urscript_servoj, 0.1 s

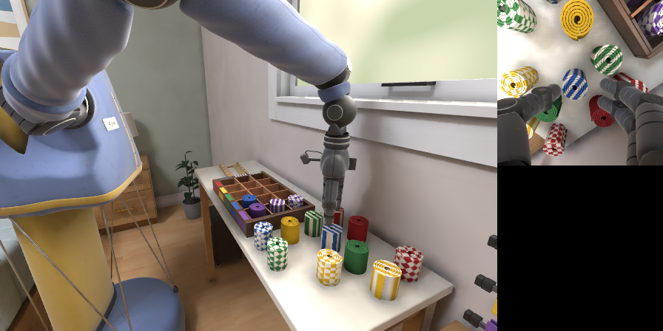R joints 118 44 -128 95 -71 18 76, 810 -387 112, 0 1 -100, 49 87 0, 57, tips 0 -40 176, 15 39 178, -15 39 178. Torso joints 587. Base. Camera 530 -930 434, 11 94 -31, 99 -12 -3
servoj([2.0582, 0.7735, -2.2265, 1.6578, -1.2397, 0.3148, 1.3324])
rq_move(159)
set_thumb([0.000, -0.040, 0.176])
set_index([0.015, 0.039, 0.178])
set_middle([-0.015, 0.039, 0.178])
set_torso([0.587])
set_base([0.000, 0.000, 0.0000])

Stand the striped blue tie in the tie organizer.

servoj([2.0531, 0.7798, -2.2390, 1.6435, -1.2336, 0.3050, 1.3125])
set_thumb([0.000, -0.041, 0.176])
